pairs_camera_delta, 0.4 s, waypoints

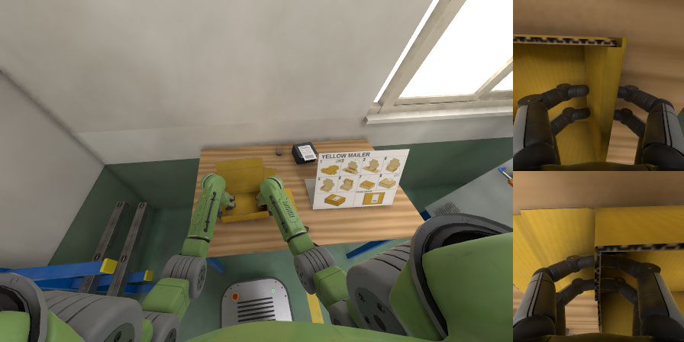R 52 166 906, -4 41 91, -99 11 -9, 0, tips 19 -8 130, 18 6 131, -18 7 129, -18 -7 129. L -171 184 878, -1 53 85, -99 12 -8, 21, tips 18 17 128, 18 -20 128, -18 -19 128, -18 17 128. Base. Head -7 53. Camera 828, 0 -61 -80

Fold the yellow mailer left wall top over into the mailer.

R: position x=+1 y=+1 z=+1 rotation rx=+0.1 ry=+0.2 rz=+0.1 thumb thumb_x=+0 thumb_y=+12 thumb_z=-8 index index_x=-2 index_y=-19 index_z=-13 middle middle_x=-1 middle_y=-24 middle_z=-22 ring ring_x=-1 ring_y=+24 ring_z=-22 | L: position x=-3 y=+6 z=+5 rotation rx=-0.6 ry=-0.2 rz=+0.3 grip=-16 thumb thumb_x=+0 thumb_y=-6 thumb_z=-3 index index_x=+0 index_y=+14 index_z=-5 middle middle_x=+0 middle_y=+16 middle_z=-7 ring ring_x=+0 ring_y=-14 ring_z=-6 | base forward=+0 left=+0 turn_left=+0.0
